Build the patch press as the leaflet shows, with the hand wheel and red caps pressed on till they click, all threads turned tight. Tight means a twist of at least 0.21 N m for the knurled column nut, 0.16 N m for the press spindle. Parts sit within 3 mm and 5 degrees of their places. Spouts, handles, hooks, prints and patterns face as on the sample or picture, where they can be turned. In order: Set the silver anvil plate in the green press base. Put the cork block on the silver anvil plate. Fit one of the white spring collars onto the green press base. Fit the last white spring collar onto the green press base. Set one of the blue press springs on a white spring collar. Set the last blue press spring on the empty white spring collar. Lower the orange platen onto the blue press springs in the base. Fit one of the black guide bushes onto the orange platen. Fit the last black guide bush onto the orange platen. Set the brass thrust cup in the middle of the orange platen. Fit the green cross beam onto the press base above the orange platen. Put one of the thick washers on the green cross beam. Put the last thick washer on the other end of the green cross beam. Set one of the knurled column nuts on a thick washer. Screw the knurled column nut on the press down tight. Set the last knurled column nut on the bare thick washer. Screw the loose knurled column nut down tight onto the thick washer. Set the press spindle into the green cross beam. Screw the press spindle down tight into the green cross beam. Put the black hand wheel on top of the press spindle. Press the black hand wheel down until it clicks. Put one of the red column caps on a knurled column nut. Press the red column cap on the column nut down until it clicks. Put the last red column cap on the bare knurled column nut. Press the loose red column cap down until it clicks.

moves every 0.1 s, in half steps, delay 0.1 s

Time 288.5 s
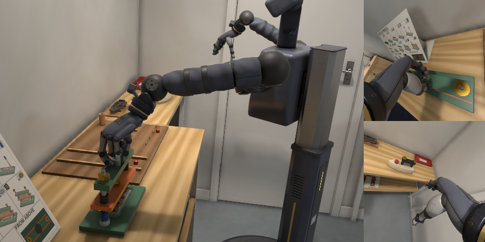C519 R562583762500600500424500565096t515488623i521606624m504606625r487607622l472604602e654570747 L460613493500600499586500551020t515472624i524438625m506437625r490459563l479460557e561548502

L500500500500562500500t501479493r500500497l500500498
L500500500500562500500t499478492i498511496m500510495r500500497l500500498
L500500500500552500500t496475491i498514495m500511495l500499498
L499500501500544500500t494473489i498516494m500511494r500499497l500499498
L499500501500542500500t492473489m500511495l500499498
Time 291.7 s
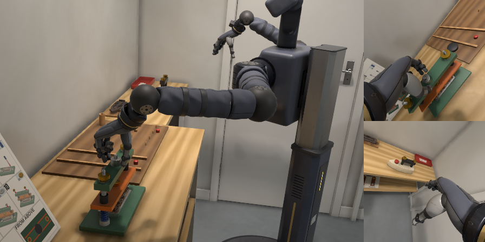C519 R562583762500600500424500565096t515488623i521606624m504606625r487607622l472604602e653570747 L460613493500600501586501449040t516481624i524426625m506426625r490459564l478461557e555571499

Lr500500502
Ll500500502
Lr500500502
L501494499t499508500i500491500m500491500r500501501
L501484496t499515500i500484500m500484500l501500501
L500464494
L499436499t500509500i500492500m500492500
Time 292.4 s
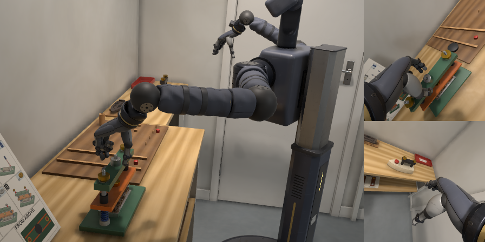C519 R562583762500600500424500565096t515488623i521606624m504606625r487607622l472604602e654570747 L460611492500600501586501449061t515491624i524415625m506415625r490460566l479461559e554570499

L497418506497500500500
L498412517497496500500
L493426537500492500500
L489454563500484500500
L483490584500478500500
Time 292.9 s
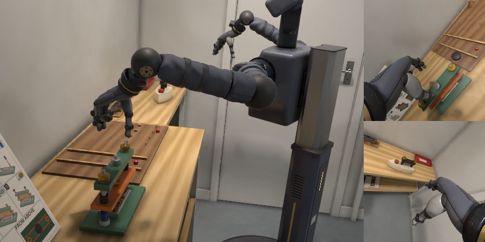C519 R562583762500600500424500565096t515488623i521606624m504606625r487607622l472604602e654570747 L458590500500600499589500454071t515497624i524410625m506410625r490460566l479461560e554561500

L481522596500476500500
L483544597500476500500
L484558593500476500500
L485566586501476501500
L484574580501478501500
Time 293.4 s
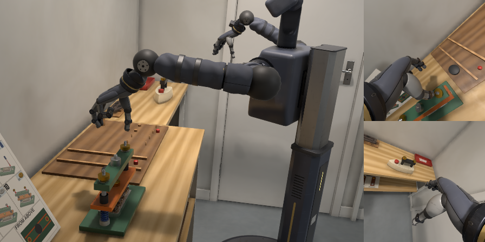C519 R562583762500600500424500565096t515488623i521606624m504606625r487607622l472604602e653570747 L454602525500600499597500475071t515496624i524410625m506410625r490460566l479461560e555556501

L485580573501480499500
L487588566501484499500
L489594554500486500500
L492596541501488501500
L496590529501492501500
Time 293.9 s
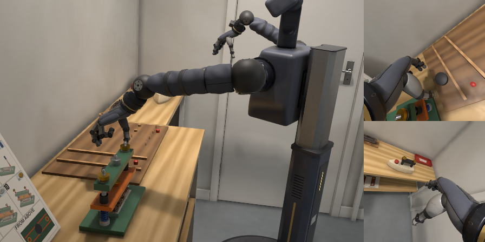C519 R562583762500600500424500565096t515488623i521606624m504606625r487607622l472604602e654570747 L451626541500600499599499489071t515496624i524410625m506410625r490460566l479461560e543554503

L499578513
L500558503
L500538500
L500520500
L500508500
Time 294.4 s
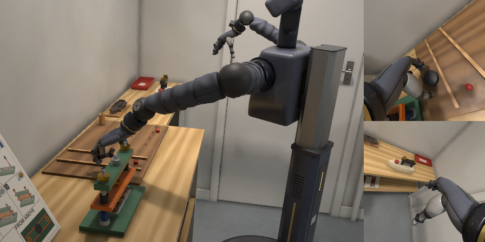C519 R562583762500600500424500565096t515488623i521606624m504606625r487607622l472604602e654570747 L451640543500600500600500491071t515496624i524410625m506410625r490460566l479461560e537557504

hold
hold
L496506502500498500500
L490512505
L490520505
L495524503
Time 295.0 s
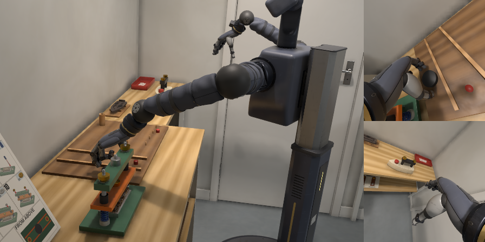C519 R562583762500600500424500565096t515488623i521606624m504606625r487607622l472604602e654570747 L450642543500600500600500492071t515496624i524410625m506410625r490460566l479461560e536558504

L499520501
L500514500
hold
hold
hold
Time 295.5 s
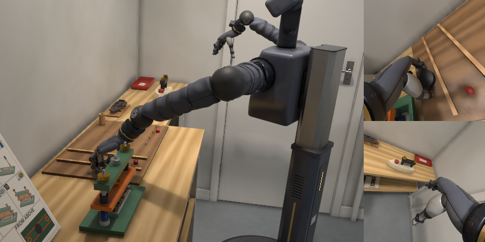C519 R562583762500600500424500565096t515488623i521606624m504606625r487607622l472604602e654570747 L449646544500600500600500492071t515496624i524410625m506410625r490460566l479461560e533559505

Lt500494500i500506500m500505500
hold
Lt500494500i500506500m500505500
Lt500495500i500506500m500505500
Lt500495500i500505500m500505500
Lt500496500i500505500m500505500
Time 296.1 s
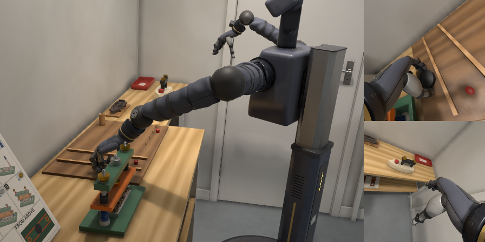C519 R562583762500600500424500565096t515488623i521606624m504606625r487607622l472604602e654570747 L449646544500600500600500492056t515489624i524418625m506417625r490460566l479461560e533559505

Lt500496500i500505500m500504500
Lt500501500i499500500m500505500
Lt500495500i500502500m500502500
Lt501482498i499507499m500506499r500499498l500500498
Lt502469494i499514498m500511497r500500497
Lt502468492i499515497m500514496l501500497
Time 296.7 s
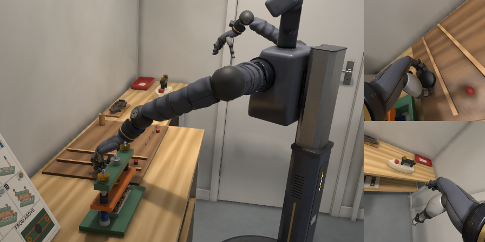C519 R562583762500600500424500565096t515488623i521606624m504606625r487607622l472604602e654570747 L449646544500600500600500492049t515486624i524422625m506421625r490460565l479461559e533559505

L500494500t502468492i498518497m500516496r500500497
L500482500i498519497m500517496r500500497l501499497
L501460499r500500497
L501434499t503469492m500516496r500500497l500500498e528488493
L504412490500496500500r500500497l500500498
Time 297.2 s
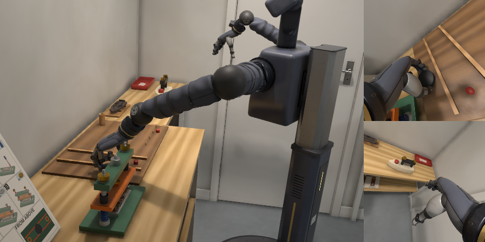C519 R562583762500600500424500565096t515488623i521606624m504606625r487607622l472604602e653570747 L449640543500600499600500492046t515484624i524423625m506423625r490460561l479460555e537557504

L507400477500492500500
L511400461500488500500r500499498l500499498
L511406448500486500500
L515412435500482500500e549482496
L517418427500478500500r500499499l500499499e549486496
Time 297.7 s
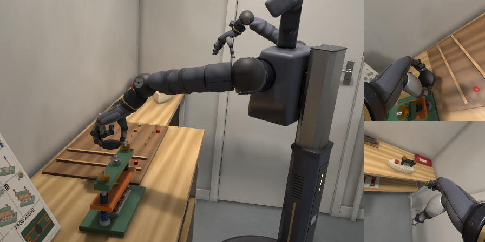C519 R562583762500600500424500565096t515488623i521606624m504606625r487607622l472604602e653570747 L451615534500600499600500502046t515484624i524423625m506423625r490459558l479459552e549551502

L518424420500476500500
L520432415500476500500
L521442411500474500500r499499499
L522452404500472500500
L522470404499472499500
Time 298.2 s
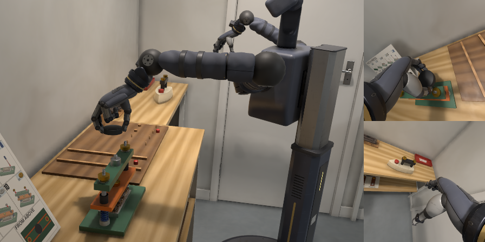C519 R562583762500600500424500565096t515488623i521606624m504606625r487607622l472604602e653570747 L456596512500600500597500524046t515484624i524423625m506423625r490458556l478458551e560547503

L522494410499474499500
L516520428500478500500
L510540456500486500500
L506544478
L501534493
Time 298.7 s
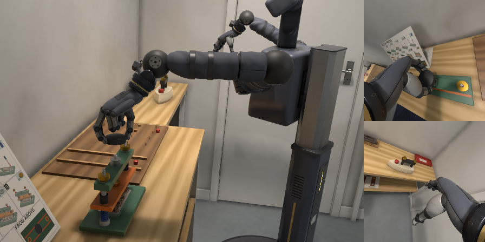C519 R562583762500600500424500565096t515488623i521606624m504606625r487607622l472604602e654570747 L461600493500600500591500542046t515484624i524423625m506423625r490458556l478458551e563548502

L500520500499500501500
hold
hold
hold
L500500500
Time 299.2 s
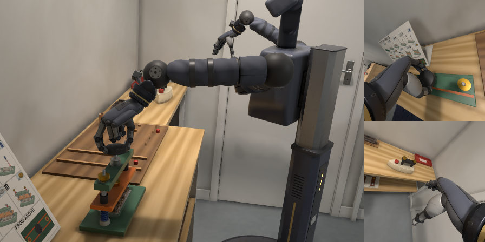C519 R562583762500600500424500565096t515488623i521606624m504606625r487607622l472604602e654570747 L461603493500600499591500542046t515484624i524423625m506423625r490458556l478458551e564548502

L499502501
L499504501501500501500t504468492r500499499
L499506501503500503500
L500508503
L500510503501498501500
L500510500
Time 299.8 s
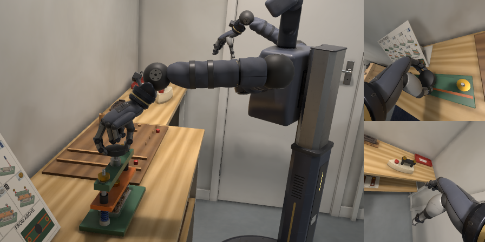C519 R562583762500600500424500565096t515488623i521606624m504606625r487607622l472604602e654570747 L461605493499600501591501542046t516484624i524423625m506423625r490457556l478458551e564549502

L500510500
L500510500
L500510500
L500508500
L500506500
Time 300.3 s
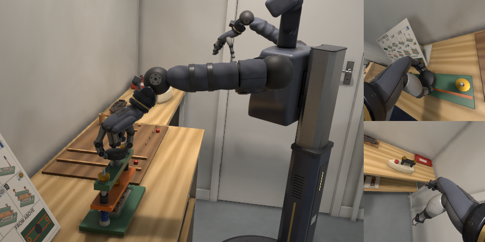C519 R562583762500600500424500565096t515488623i521606624m504606625r487607622l472604602e654570747 L460608493498600501590501543046t516484624i524423625m506423625r490457556l478458551e564550502

hold
hold
Lt501475495i498513498m500511497
Lt500492499i499505499m500504499
Lt500501500i500499500m500499500
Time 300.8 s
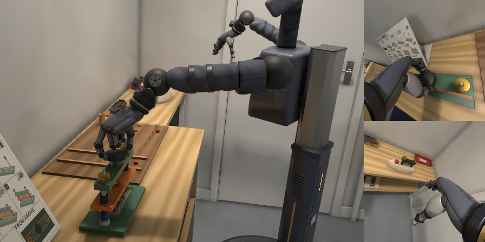C519 R562583762500600500424500565096t515488623i521606624m504606625r487607622l472604602e654570747 L460608493498600501590501543047t516485624i524423625m506423625r490457556l478458551e564550502

Lt500502500i500498500m500498500
Lt500502500i500497500m500497500
Lt500503500i500496500m500496500
Lt500508500i500491500m500491500r500502504l501502502
Lt499506500i500494500m500493500r500501504l501503503
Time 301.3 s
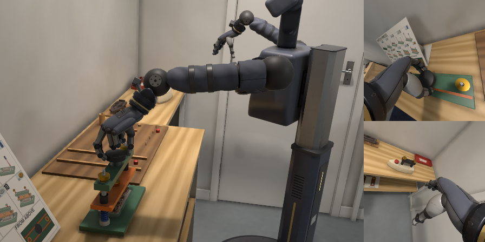C519 R562583762500600500424500565096t515488623i521606624m504606625r487607622l472604602e654570747 L460608493498600501590501543054t516488625i524419625m506419625r490457556l478458551e563550502

Lm500496500r500502507l501502506
Lt499500500l500501505
Lr500500504
Lr500500502l500500502
L500498500r500500502l500500502
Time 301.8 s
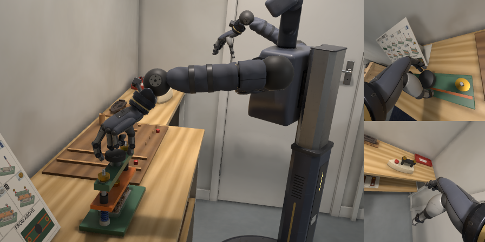C519 R562583762500600500424500565096t515488623i521606624m504606625r487607622l472604602e654570747 L460608493498600501590501543065t515493625i524413625m506413625r490459564l478461558e563550502

Lr500500502
L500496500
L500490500r500500501
L499480499
L488476495
L475478489
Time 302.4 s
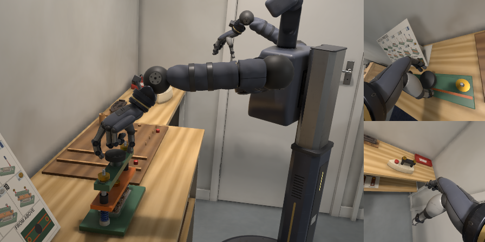C519 R562583762500600500424500565096t515488623i521606624m504606625r487607622l472604602e653570747 L460605493498600501590501543065t515493625i524413625m506413625r490460566l478461560e563549502

L464488484
L461498481
L470504486
L481508491
L491512495
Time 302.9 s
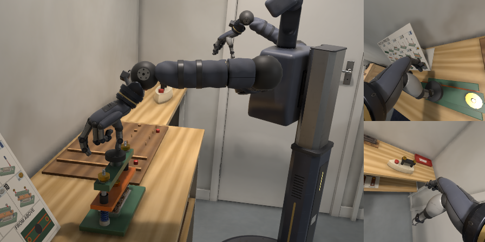C519 R562583762500600500424500565096t515488623i521606624m504606625r487607622l472604602e654570747 L452603489499600501590501543065t515493625i524413625m506413625r490460566l478461560e556550502

L497518497
L497524497
L497532497t500497500
L497536497500502500500
L498540496t501495500
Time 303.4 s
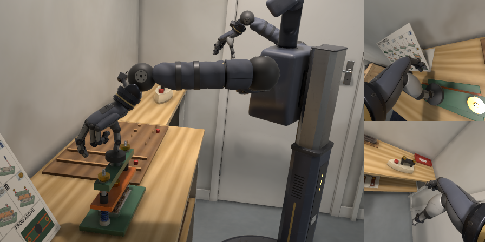C519 R563583763500600500424500565096t515488623i521606624m504606625r487607622l472604602e654570747 L451604489499600502590500543068t514496624i524413625m506413625r490460566l478461560e553552502

L497542495
Lt501495501
hold
L494540495t501495501
L494538495
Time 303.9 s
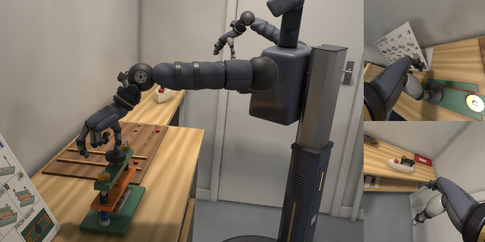C519 R563583763499600499424500565096t515488623i521606624m504606625r487607622l472604602e654570747 L451605489500600503591499542067t514495623i524413625m506413625r490460566l478461560e552552502

L495528493t502494502
L496514496
L496496499
L498480509496502504500t502493501
L505476537496510504500t501495500
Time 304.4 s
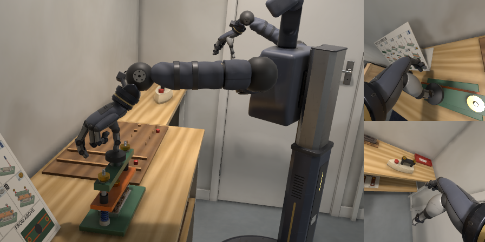C519 R562583762500600500424500565096t515488623i521606624m504606625r487607622l472604602e653570747 L451604489500600502591499542063t515491625i524413625m506413625r490460566l478461560e553551502

L515482567497520503500t500502499
L518492591500526503500t499504499
L517504604501530501500
L516514608500532500500
L517518610500534500500e503510497
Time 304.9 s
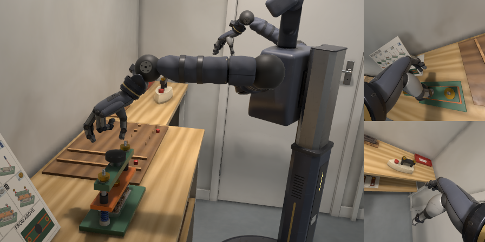C519 R562583762500600500424500565096t515488623i521606624m504606625r487607622l472604602e653570747 L454602510499600501598501522064t515492624i524413625m506413625r490460566l478461560e558550502

L520518609500532500500e497512497
L520518609501532499500
L520520609501532499500
L521522608500532500500
L521524608500532500500
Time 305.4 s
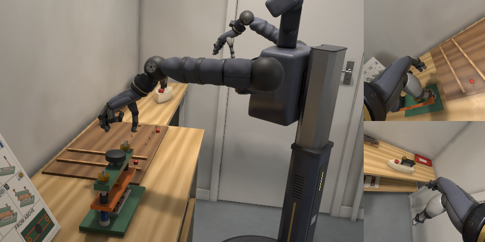C519 R562583762500600500424500565096t515488623i521606624m504606625r487607622l472604602e654570747 L459607540500600501600501492064t515493624i524413625m506413625r490460566l478461560e555552501

L521524608501532499500
L523524606501532499500e458514502
L523526606500532500500e451518504
L523526606500532500500e442518507
L524528605500530500500e435518512
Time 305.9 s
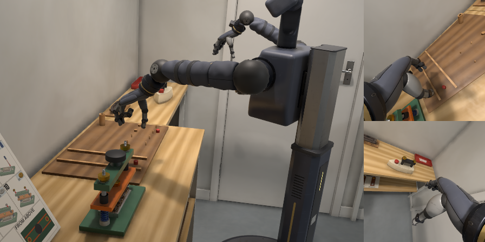C519 R562583762500600500424500565096t515488623i521606624m504606625r487607622l472604602e653570747 L466613569500600500593500463064t515493624i524413625m506413625r490460566l478461560e543555503

L524528605500530500500e429522517
L525530603500532500500e425528521
L525530603500532500500
L527530605500530500500
L527532605500530500500
